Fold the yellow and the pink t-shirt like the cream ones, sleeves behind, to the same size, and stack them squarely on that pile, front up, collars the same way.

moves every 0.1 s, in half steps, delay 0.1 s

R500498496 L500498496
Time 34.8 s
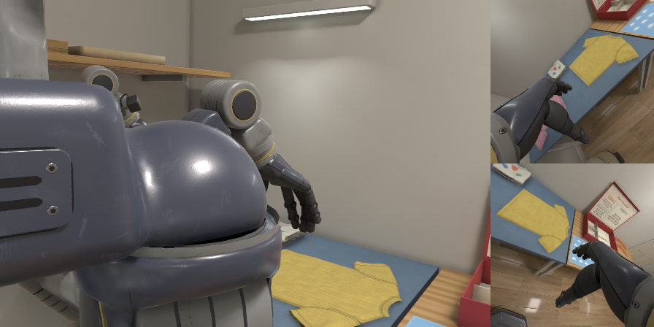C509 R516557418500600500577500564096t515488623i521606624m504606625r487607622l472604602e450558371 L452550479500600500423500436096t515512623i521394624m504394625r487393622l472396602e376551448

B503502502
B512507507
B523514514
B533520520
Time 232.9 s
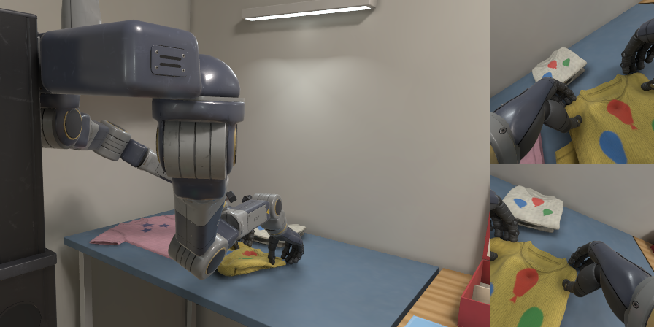C509 R530620543488597522576495565031t516525624i521571625m504572625r487568622l473570609e481578444 L503620569520597486429505430027t516473624i521431625m504430625r488433622l472430609e409536534

R496504494t502522493i499488497m500493498r500498500l500498500 L496504492t502476491i500513496m500508498r500502500l500503500
R494504494t503533487i499482495m500489497 L496502492t501485495i500509498r500503500l501503500
R494502494i499485495m500490497r500497500l500497500 L494504492i500508498m500506499r500505500l501504500
R494502494t501513495i500491498m500493499r500496500l500496500 L494504490t501492497r500505500l500504500
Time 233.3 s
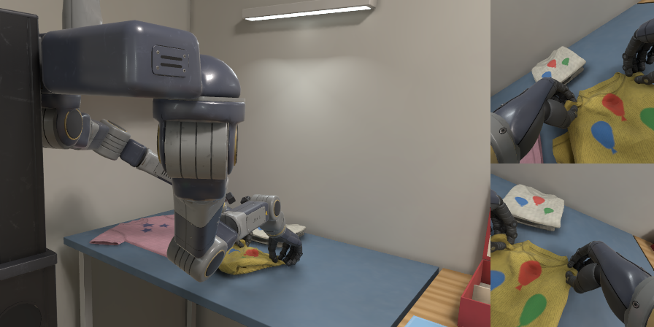C509 R529620542488597522576495565000t517547617i520560623m504564623r487566622l473568609e481578443 L503620569521597487429506430002t517455619i521439623m504437623r488435622l472434610e408535534

R496502492t500502500i500493498m500497500r500495500l500495500 L494506490t501491496i499510497m500505499r499505500l500504500
R496502492t499499502i500494499m500499501r500495500l500496500 L494506490t500492498i499510498m500504500r499504500l500503500
R494504494t500503500i500491498m500497500r500495500l500496500 L492506490t501489495i499512497m500505499l500502500
R494504494t500506498i500491497l500497500 L492508490t501488495m501505499r500503500l500502500
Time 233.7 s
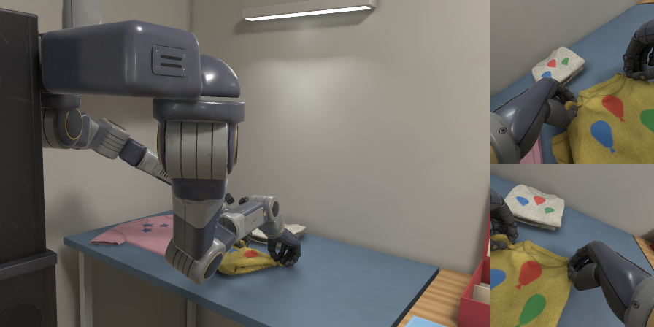C509 R528620541488597522576494565000t517548618i521558623m504560623r487561622l472563609e480579442 L502620568521597487429506430001t517455620i521439624m504440624r487440621l473439610e407534534

R494506494t502513494i500489496m500494499r500497500l500497500 L492508490t502483492i500515495m501507498r500504500l500503500
R494506494t502513494i499489496r500497500l500497500 L492508490t502484493
R494506494t502515492i499487495m500494498 L492508490t502480490i499517494m500508497
R494506494t503516492i499485495m500494498r500497500l500498500 L492508490t502478489i499519493m500509497r500502500l500502500
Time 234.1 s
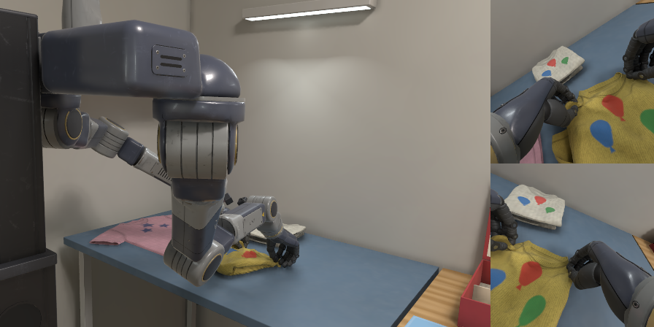C509 R528620541489597522576494565000t516551618i521557624m504557624r487557621l472559609e480580441 L501620567521597487429506430000t517455620i522439625m504441624r487443621l472441610e407534534

R494506494t503516491i499485494m501493497l500498500 L494508490t502478488r500502500
Ri498484493r500498500 Li499520492m501509496r500502501l500502500
R498508496t503517491i498484493m501492497r500498500l500498500 Lt502477488i497520492m501510496r500503501l500502500
hold
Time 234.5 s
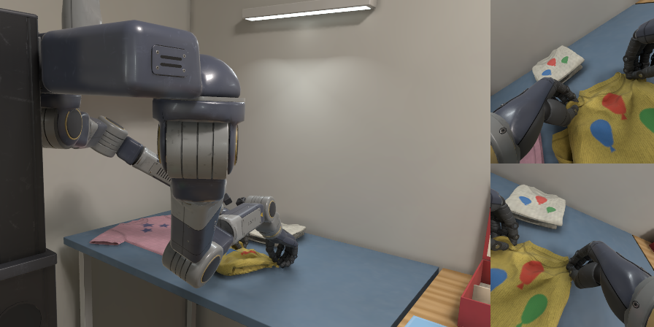C509 R527620540489597522576494565000t515552618i520557624m504557623r487555621l472557609e479580441 L501620567521597487429506430000t518454621i523440625m504442625r487445621l472443610e406533534

Ri500483493
Rr500499501l500499500 Lt502476487i499522492l500501500
Rt504517490i499482493 Lm500510496r500501500
Rr500499500l500499500 Li498522491
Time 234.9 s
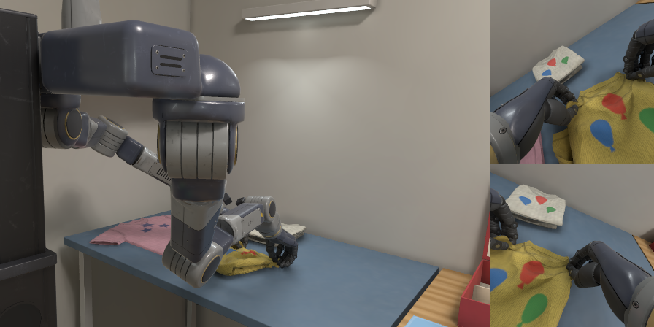C509 R527620540489597522576494565000t515552618i521557625m504556624r487553621l472555609e479580441 L500620567521597488429506430000t518454621i524440626m504442625r487447622l472445610e406533534

Rt504518490m500491497r500499500 Lm500510496r500502500l500501500
Rl500499500 Lt501475486m501510496
Rr500499500 Ll500501500
Rt503519489m501491496r500498500l501498500 Li497522490
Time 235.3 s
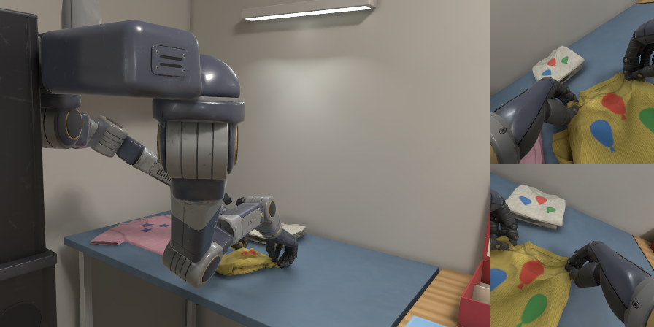C509 R527620540489597522576494565000t516553619i524554625m504555624r487552621l472554609e479580441 L500620567521597487429506430000t518454621i523440626m504444625r487448621l472446610e406533534

Ri495484492
Li497522491m500510495
Ri497483492
Ri502479491
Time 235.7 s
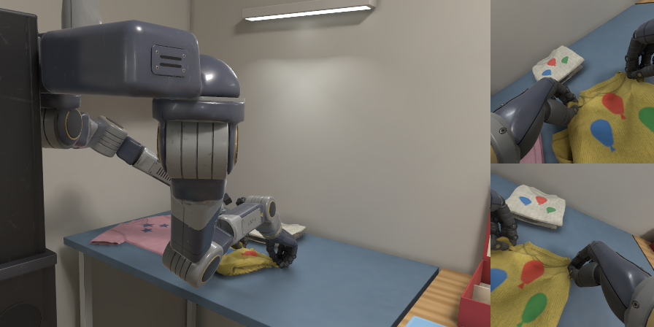C509 R527620540489597522576494565000t515553619i517558625m504555624r487550621l473552609e479580441 L500620567521597487429506430000t517454621i521440626m504444625r487448621l472446610e406533534

Lt502475486i499523490r500501500l500501500
hold
Ri497482492
R498504496 L496504492
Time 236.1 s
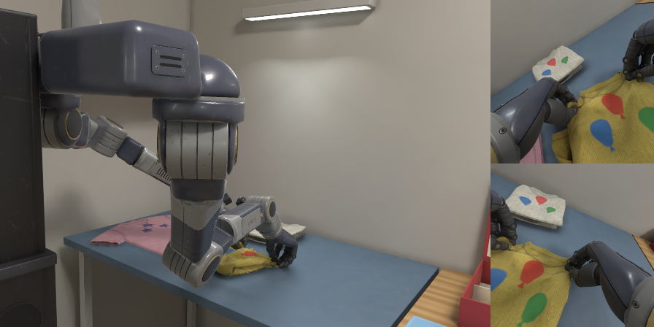C509 R527620540489597522576494565000t516554618i525548622m504556624r487550621l473552609e479580441 L500620566521597487429506430000t517454621i520440626m504444625r487449621l472447610e406533534

R498490494i495487494 L496490492
R498474494t503514491i495494497m500491497 L496476494
R500464496t503511493r500499500l500499500 L496468496t502476487
R498470496i497493496 L496470496t501483492i500518493m501507497
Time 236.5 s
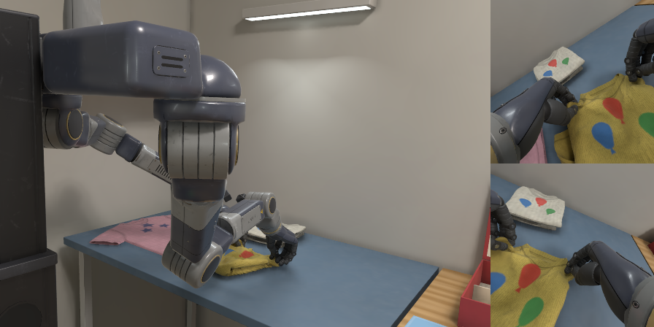C509 R527616540488597522576495565000t514560615i522546622m504552624r487550621l473552609e479580441 L500617566521597487429505430000t517454621i520440626m504444625r487449621l472447610e404530535

R498484496i498491495 L498482496t500490496i500514495m501505498
R500494498t505512493 L500494496t500492497i500513496
Ri498491496 Lm500505498
hold
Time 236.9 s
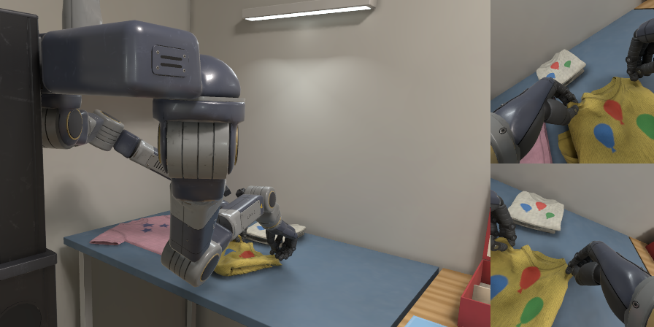C509 R526614540488597522576495565000t513560616i520546621m503552624r487549621l473552609e479580441 L499614566521597487429505430000t518455622i522440626m504444625r487449621l472447610e404529535

Rt505509495i500492497m501495497r500502500l500502500 L500498496
R500496498500502500500t504499501i502500499m501499499r500507501l499506501 L498498496500502498500
R500496498498504498500t502477508i502514501m501513502r500514501l498513501 L498498496500504494500
R500496498496506496500t499460510i502523502m500521503r500524501l498520501 L498498498500508490500
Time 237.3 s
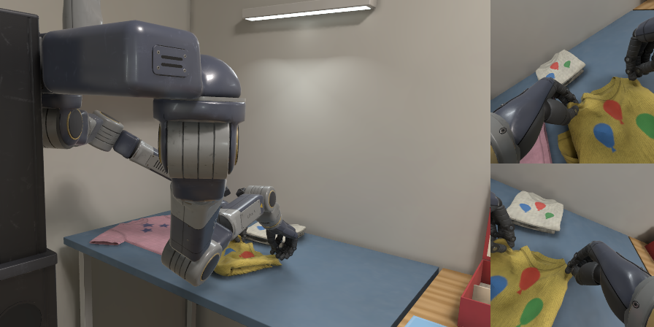C509 R527614540489597521577495564000t514559616i522548621m503553624r487556622l472558610e478579442 L499614566522596486428507431000t517455622i522441626m504445625r487449621l472447610e402530535

R500496500496508496500i502524503m500521502r500518500l500517500 L498498498500510486500
R500496500496508496500i503524504m500515501r500511499l501511499 L498498498500510486500
R502496500496508496500t501481502i500514502m501507500r500504499l502507499 L498498498500510486500
R502496500496510496500i499507501m501503500 L498498496500510486500
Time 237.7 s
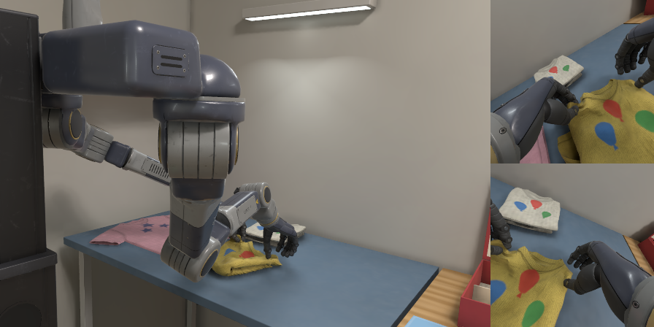C509 R527613540494598518581494558040t513520626i524575625m503574626r487575621l472576609e478578443 L499614566532593483423515437000t518455622i522441626m504445625r487449621l472447610e395541532

R502496500494510496500t501496499i498503501m501502500r500502500 L496498498502510486500
R502494500494508496500t501499499r500501500l500501500 L498498498502510486500
R502496498494508496500t501500499 L498500498500510488500
R502496500496510496500i499499500 L496500498500510490500
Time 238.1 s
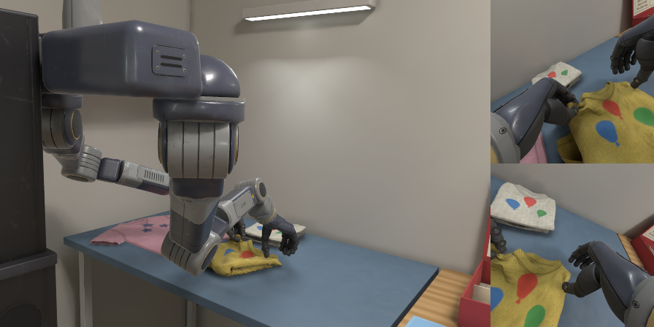C509 R527612540498599514584494553043t514518625i522576625m504575626r487576621l473578609e478576446 L499614566539590481421522443000t518455622i522441626m504445625r487449621l472447610e391554527

R502494500496510496500t501500499i499499500 L498498498500508490500
R502494498494508496500t501500500 L498498498
R500496500496508496500
R500496500496508496500
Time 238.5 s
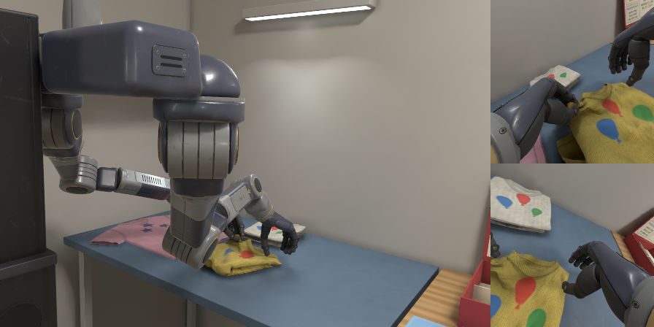C509 R528612541502599511588493547043t515518624i521575625m504575626r487576621l473578609e477574448 L499614566543588479420526445000t518455622i522441626m504445625r487449621l472447610e391558524

hold
R502502498500502498500
R502510496
R500516496500500500500
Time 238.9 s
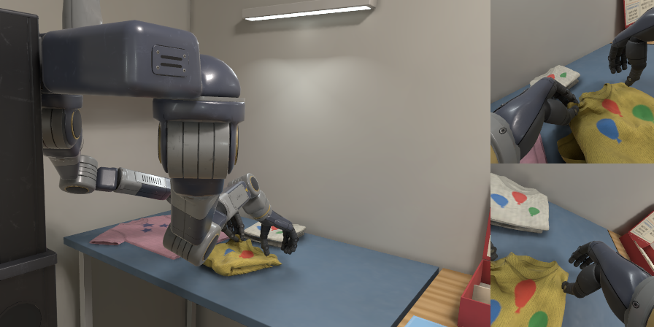C509 R528613541503599509589493545043t515518625i521575625m504575626r487576621l473578609e478573449 L499614566543588479420526445000t518455622i522441626m504445625r487449621l472447610e391558524

R500518498
R500518498
R500518496
R500516496
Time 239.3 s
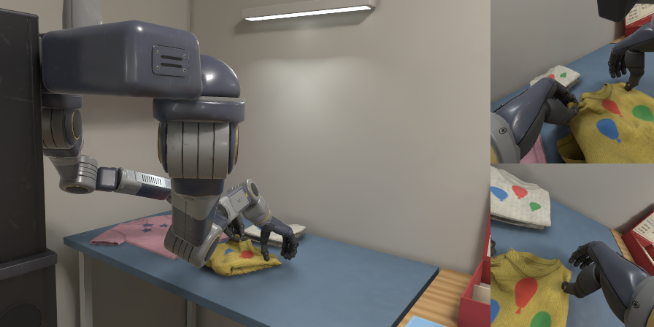C509 R528617541503600509589493546043t515518625i521575625m504575626r487576621l473578609e478574448 L499614566543588479420526445000t518455622i522441626m504445625r487449621l472447610e391558524

R500512498
R500506498
hold
R500500496
Rt501501500
hold
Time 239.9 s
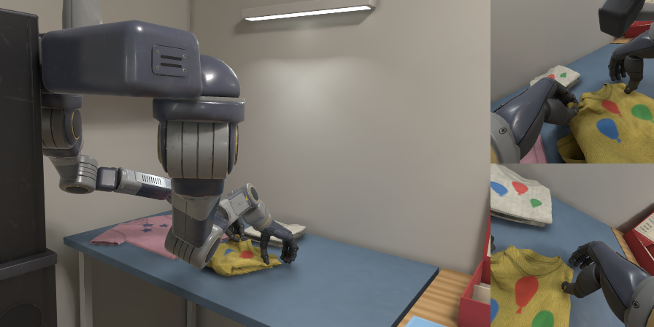C509 R528619541503600509589493546042t515518625i521575625m504575626r487576621l473578609e479574448 L499614566543588480420526445000t518455622i522441626m504445625r487449621l472447610e391558524

R500500498
hold
R500502498
hold
hold
R500502498
R500504498
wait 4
R500504496t500502499m500499499r500495500l500495500
R498504496t501507499i500497500m500497499r500494500l500494500
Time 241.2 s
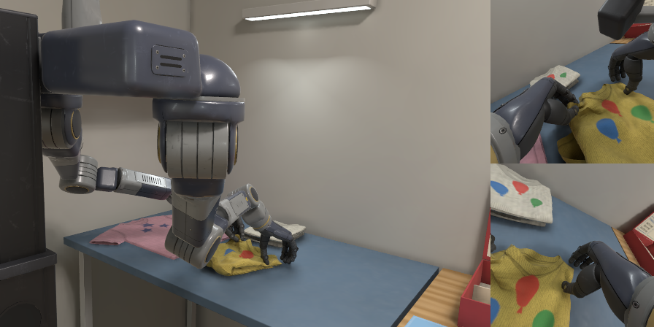C509 R528619541503600509589493546042t515519624i521575625m504575626r487575621l472577609e479574448 L499614566543588480420526445000t518455622i522441626m504445625r487449621l472447610e391558524

R496504494t500501500i500498500m500499500r500496500l500496500
R494502494t501509499i500495500m500497500r500498500l500498500
R494502494t500500501i500498500r500499500l500499500
R494502494t500501500m500499500r500497500l500497500
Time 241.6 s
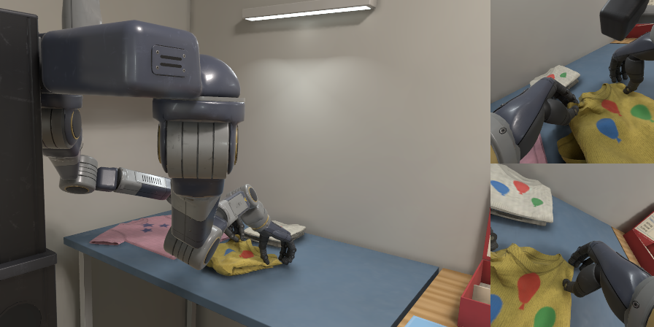C509 R526619541503599510589493546032t515525624i521571625m504572625r487570621l472572609e478574447 L499614566543588479420526445000t518455622i522441626m504445625r487449621l472447610e391558524

R494502494t501515497i499491498m500495499r500496500l500496500
R494506494t502528491i499484496m500491498
R494504494t503532488i499482495m500489497r500497500l500497500
R496502494i500486496m500490498r500496500l500496500
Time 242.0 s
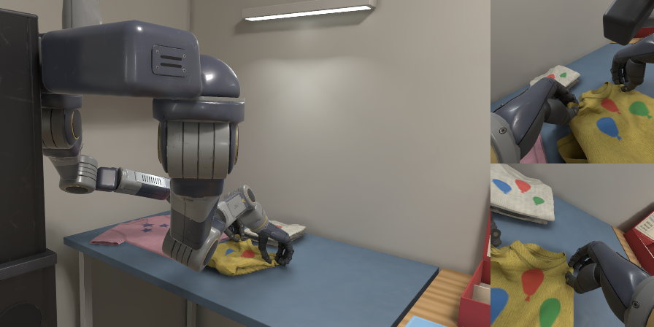C509 R525620540503600509589493546003t516544619i520561623m504564623r487566621l472568609e478575446 L499614566543588479420526445000t518455622i522441626m504445625r487449621l472447610e391558524

R496502494t502516492i500487496m500493498r500495500l500495500
R494504494t502513494m500494499r500495500l500495500
R494504494t502515493i499485495m500493498r500496500l500496500
R494504494t502514493r500497500l500497500
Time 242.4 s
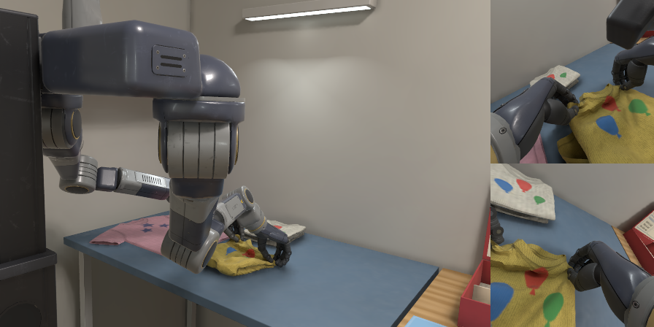C509 R524620540503599510589492546000t517547619i521561624m504561624r487561622l472562609e477576446 L499614566543588480420526445000t518455622i522441626m504445625r487449621l472447610e391558524

R494504494t502517492i499483495m501492498r500497500l500497500
R494504494i500483494r500497500
R492506494t502518491i500482494m501492497l500498500
R492508494t502520490i500481493m500491497r500498500l500498500
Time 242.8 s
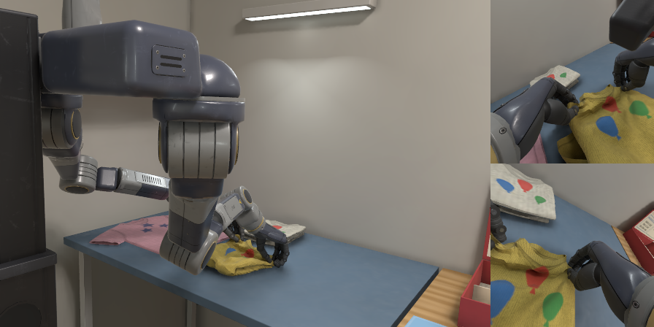C509 R523620539504599510589492546000t517547619i521561625m504560624r487557622l472559609e477576445 L499614566543588480420526445000t518455622i522441626m504445625r487449621l472447610e391558524

R494506494t502520490i499481493r500498500
Rm500490497l501498500
R498508496t502520489i497479492m501490496r500498500l501498500
Rr500498500
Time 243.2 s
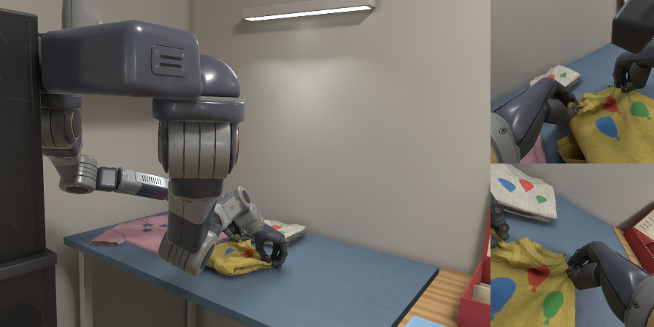C509 R523621539504599510589492546000t517548619i522561626m504559625r487555622l473557609e476576445 L499614566543588480420526445000t518455622i522441626m504445625r487449621l472447610e391558524

R500506496m501490496l500498500
Rt503521489i500478491
Rr500499500
hold
Ri498477491m501489495r500499500l500499500
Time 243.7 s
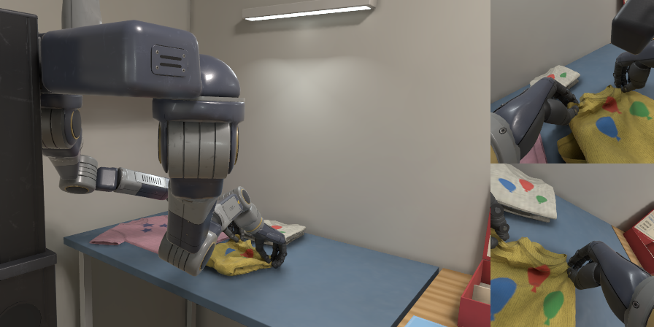C509 R523621539504599510589492546000t518548620i522561626m504558625r487553622l472555609e476576445 L499614566543588480420526445000t518455622i522441626m504445625r487449621l472447610e391558524

hold
hold
Rt502522488r500499500
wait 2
R500494494502498502500 L500494496502500502500
R500482494504496502500 L500488496504500504500
R500470496508496500500 L500478496504498506500e496462520
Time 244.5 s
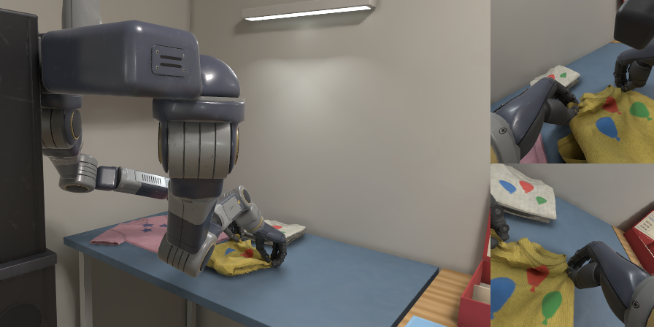C509 R523619538503599511588492547000t517548620i521561626m505557625r487552622l472554609e476577444 L499613566541589481420525446000t518455622i522441626m504445625r487449621l472447610e391557525

R500458496512494502500i498476490l500499500 L498472494504496508500
R500450494516492502500 L498464494506496512500t499489495i499513495
R502444494518490502500 L498458494508498514500t499490497i499512496
R502440494518490502500 L500454494508498514500t500487495i499514495m501505498
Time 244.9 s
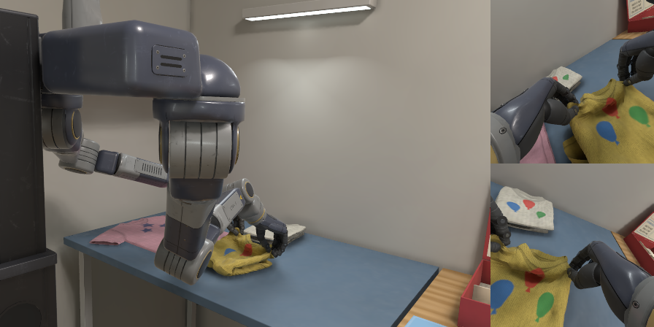C509 R523608538501597522585488551000t516548620i516562626m504557625r487552622l472553609e475580440 L498606566534593486419521445000t517455622i522441626m504445625r487449621l472447610e390542531

R502436494518490502500 L500450496508496512500t500488495i499513495e518408524
R502434496516490498500 L498446498508494506500t500486494i498515494m501506497r500501500l500501500e512418516
R502434500512490494500 L498442498506494500500t499488495i498514495m500505497e498436506
R502434502508490494500 L498440500506494494500t499490496i498513495e494446502
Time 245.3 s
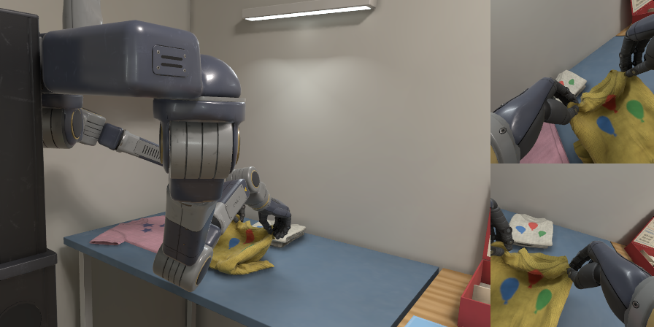C509 R523592539500594534580480556000t516548620i516562626m504557625r487552622l472553609e475581438 L497593566530595493421521443000t517455622i521440626m504445626r487450621l472448610e391523535

R504432506508490494500 L498438502506492492500
R506434508508492494500 L500434502506492492500
R510438508508492492500 L502434502506494492500
R510434512508492492500 L504432504506494492500i500513496e488466494
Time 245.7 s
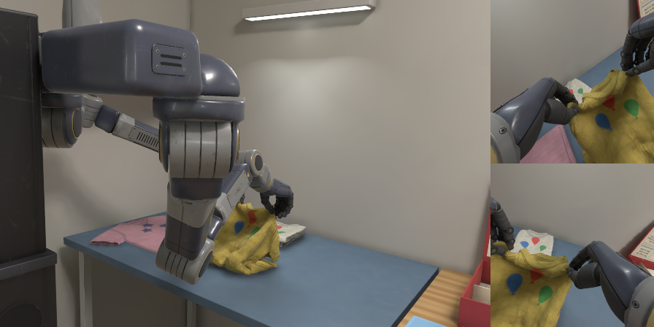C509 R524579541502592539575473560000t516548620i516562626m504557625r487552622l472553609e476578442 L497580568536593499425528440000t517455622i521440626m504445625r487450621l472448610e388512534

R510436514508492494500 L504432506506494492500e490470494
R510436514508490494500 L504430506506494492500m501505498e488478494
R510434514510490492500 L502432506506492492500e486482494
R508434512510494492500 L504434508508494492500e494484496
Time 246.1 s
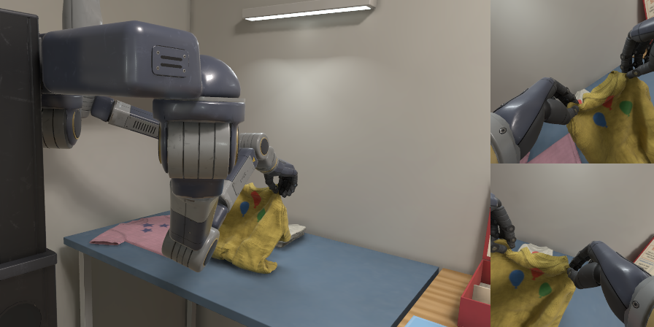C509 R526565545504589545569465563000t516548620i516562626m504557625r487552622l472553609e478574448 L498565570541591505430535437000t517455622i522441627m504445626r487450621l472448610e385506533

R510436512508496492500 L506436508508496492500
R510438514510496492500 L506438508508496492500e490504498
R510438516510496492500 L506438512510498492500e492510500
R512438516510498494500 L508438514510498492500e496506500
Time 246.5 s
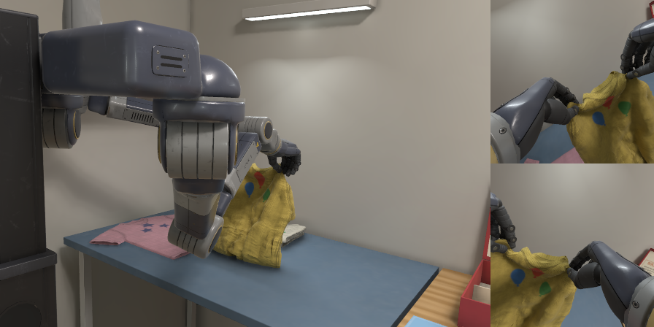C509 R529551549508586551565457563000t516548620i516562626m504556625r487552622l472553609e480569453 L500551574546588512434543438000t518455622i522441627m504445626r487450621l472448610e383506532

R512438518510498494500 L510436514510498492500e502508502
R512438518510498492500 L510438516510498492500e504506502
R514438518510498492500 L512440518508496492500
R512442518508498494500 L512442516508496494500
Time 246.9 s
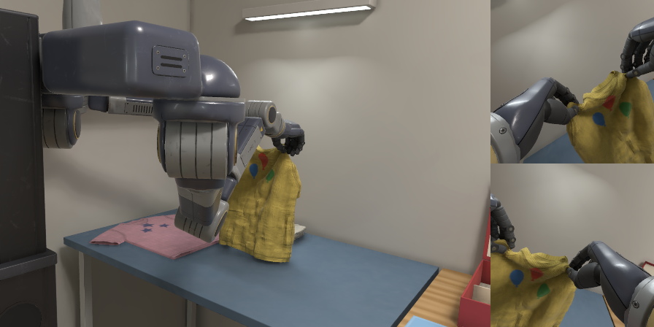C509 R532537554512581557562449560000t516548620i516562626m504556625r487552622l472553609e482562458 L502537578551584519439551440000t518455622i522441627m504445626r487450621l472448610e384506532

R512446518508498494500 L512446514508498494500e514512506
R512454516508498494500 L510454514508498494500
R508462514506498494500 L508464512506498496500
R506470508506498496500 L506468508506500496500
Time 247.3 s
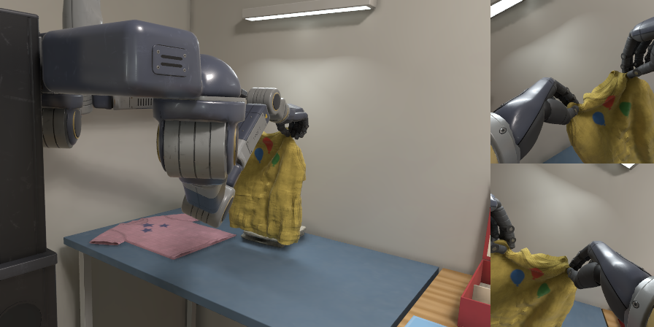C509 R534527559514578561558444559000t516548620i516562626m504556625r487552622l472553609e485556462 L504527582554581524441557442000t517455622i522441627m504445626r487450621l472448610e386506533

R506478502 L506478504504500496500
R504490500 L502488500
hold
hold
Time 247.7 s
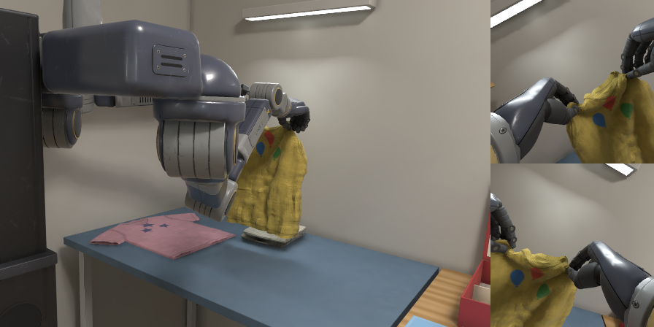C509 R535524560514577563558442558000t516548620i516562626m504556625r487552622l472553609e485554463 L505524584555579526442559443000t517455622i522441627m504445626r487450621l472448610e386506533

hold
hold
hold
L502500494
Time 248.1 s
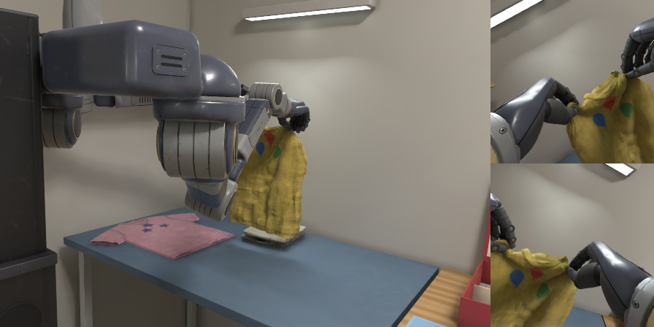C509 R535524560514577563558442558000t516548620i516562626m504556625r487552622l472553609e485555463 L505524584555579526442559443000t517455622i522441627m504445626r487450621l472448610e386506533

hold
hold
hold
hold
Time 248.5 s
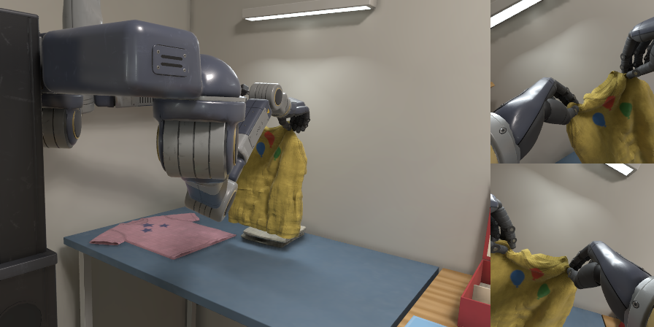C509 R535524560514577563558442558000t516548620i516562626m504556625r487552622l472553609e485555463 L505524583555579526442559443000t517455622i522441627m504445626r487450621l472448610e386506533

hold
hold
hold
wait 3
R506502502500500498500 L504500500
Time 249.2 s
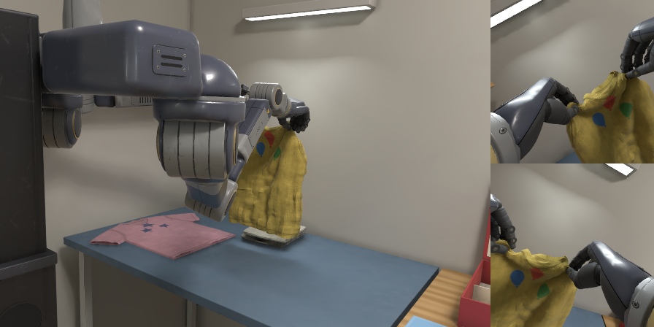C509 R535524560514577563557442558000t516548620i516562626m504556625r487552622l472553609e485555463 L505524583555579526442559443000t517455622i522441627m504445626r487450621l472448610e386506533

R514506508502500498500 L508504506500498500500
R520510512502498500500 L514510510500496500500
R522514514 L520514512500496500500
R522518514500496500500 L520520510500496500500
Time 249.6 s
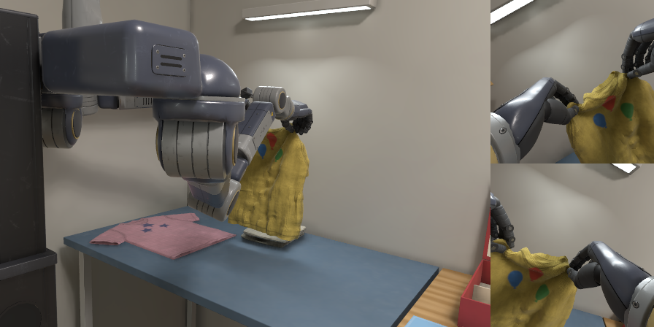C509 R539527563514576563557442558000t516548620i516562626m504556625r487552622l472553609e488554463 L508527586555579527444558442000t517455622i522441627m504445626r487450621l472448610e390508534

R520526510 L514526508
R512536502502496500500e502514494 L506532500500496500500e512520504
R502542494 L500540490
R496548488 L496550482502498500500
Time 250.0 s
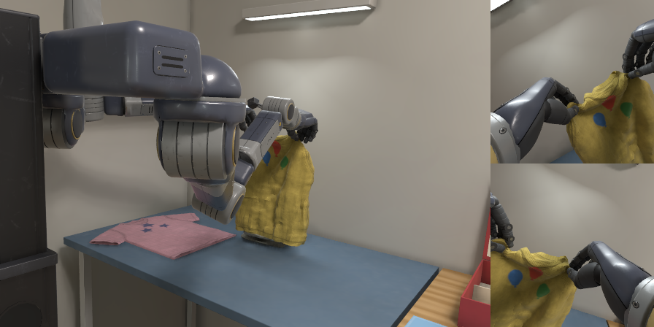C509 R541535565512576564555441559000t516548620i516562626m504556625r487552622l472553609e489557462 L510534587554580528445558440000t517455622i522441627m504445626r487450621l472448610e392513535

R494554482500498500500 L492554480
R490552478 L490552478500498500500
R488548476 L488548476
R484544472498500500500 L484544472498500502500e484536494
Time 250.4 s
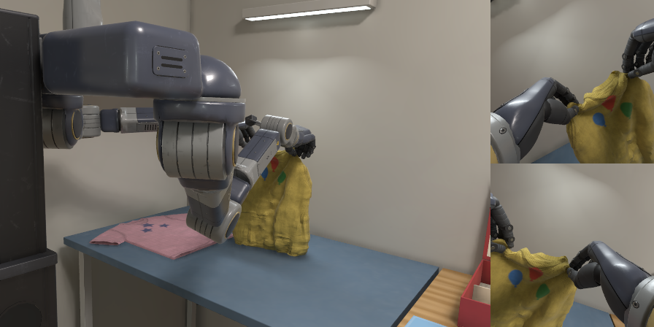C509 R539546561512576564555441560000t516548620i516562626m504556625r487552622l472553609e487566456 L508546583554579529446559440000t517455622i522441627m504445626r487450621l472448610e389526534

R480542468 L480542468e480532492
R478542464498500502500 L476542464498500502500e478538490
R474542460 L474542460e478540488
R474538458498500502500 L474538458498500502500e472540484
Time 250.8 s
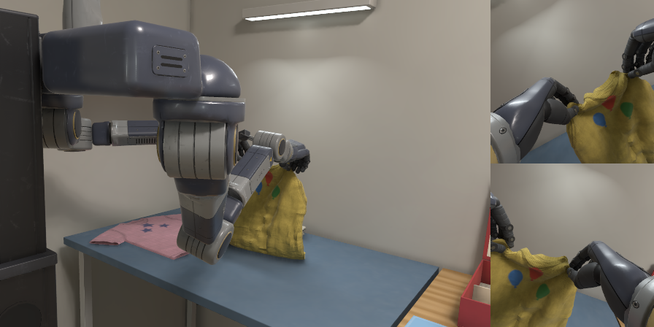C509 R534556554511577563555443561000t516548620i516562626m504556625r487552622l472553609e483575448 L503556576553580528445557439000t517455622i522441627m504445626r487450621l472448610e383535532

R472538456496500502500 L472538456496500502500e472538482
R470538454496500502500 L470538454496502504500
R468536454496500504500 L468536454
R468536454496500504500 L468536452496500502500
